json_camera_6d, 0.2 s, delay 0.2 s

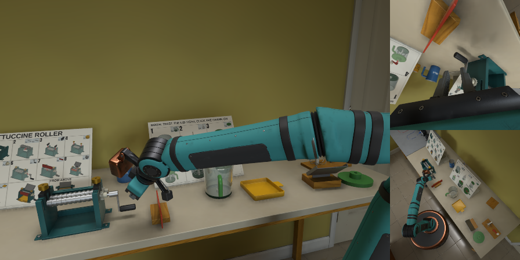R -190 199 763, -42 57 70, -42 56 -71, 26. Base. Camera 472, -3 -97 -23
{"arm": {"position": [-0.190, 0.199, 0.763], "rotation": [0.804, 0.595, -0.005, -0.421, 0.563, -0.711], "gripper": 0.026}, "base": [0.000, 0.000, 0.000]}

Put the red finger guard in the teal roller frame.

{"arm": {"position": [-0.164, 0.206, 0.767], "rotation": [0.651, 0.708, -0.274, -0.689, 0.401, -0.604], "gripper": 0.026}, "base": [0.000, 0.000, 0.000]}
